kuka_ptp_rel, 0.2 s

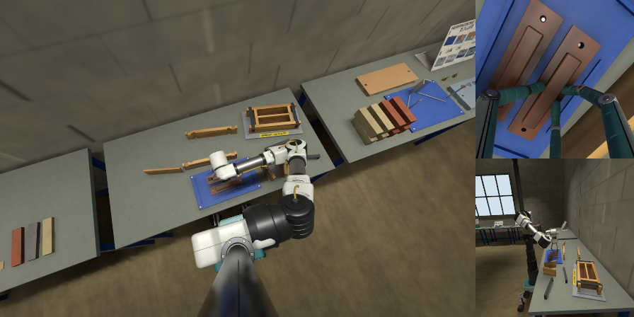R joints 51 32 -92 128 46 -92 89, 371 -20 39, 7 1 -100, 99 10 7, 26, tips 0 -23 202, 12 11 205, -14 10 203. Torso joints 518. Base. Camera 29 -22 1155, 35 -10 -93, -28 -96 0

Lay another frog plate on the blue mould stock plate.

PTP_REL {A1 0.03, A2 -0.38, A3 -0.28, A4 -0.64, A5 0.10, A6 -0.02, A7 -0.54}
GRIP(11.0)
